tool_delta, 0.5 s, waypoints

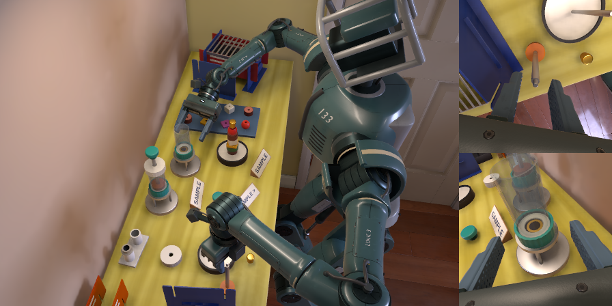R -128 968 959, -41 41 -81, -89 1 45, 78. L -9 928 492, 1 100 0, 70 0 71, 32. Base. Camera 1075, 0 74 67, 100 0 0

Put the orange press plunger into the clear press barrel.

R500500500 L499500531500500500500 B500500500
